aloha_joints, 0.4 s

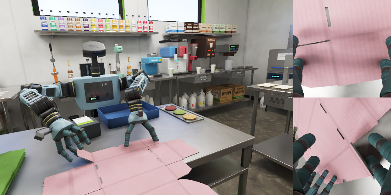R joints 102 36 -106 57 -57 47 -30, 720 -203 65, 54 46 -71, -54 -46 -71, 69, tips 19 -43 131, 19 43 131, -19 44 131, -19 -43 131. L joints 106 4 -120 46 -72 56 -59, 702 55 23, 46 -8 -88, -17 -98 0, 112, tips 19 66 131, 19 -66 131, -19 -67 131, -19 67 131. Torso joints 569. Base. Camera 1343 -209 390, -88 41 -24, 43 90 -5
[1.849, 0.069, -2.101, 0.807, -1.259, 0.984, -1.035, 1.00, 0.019, 0.066, 0.131, 0.019, -0.066, 0.131, -0.019, -0.067, 0.131, -0.019, 0.067, 0.131, 1.772, 0.630, -1.843, 0.987, -0.989, 0.820, -0.527, 0.62, 0.019, -0.043, 0.131, 0.019, 0.043, 0.131, -0.019, 0.044, 0.131, -0.019, -0.043, 0.131, 0.569, 0.000, 0.000, 0.000]

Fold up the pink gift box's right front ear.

[1.835, 0.064, -2.105, 0.800, -1.261, 0.974, -1.028, 1.00, 0.019, 0.066, 0.131, 0.019, -0.066, 0.131, -0.019, -0.060, 0.134, -0.019, 0.062, 0.132, 1.846, 0.532, -1.895, 1.001, -0.999, 0.805, -0.396, 0.62, 0.019, -0.043, 0.131, 0.019, 0.043, 0.132, -0.019, 0.043, 0.130, -0.019, -0.043, 0.132, 0.568, 0.000, 0.000, 0.000]
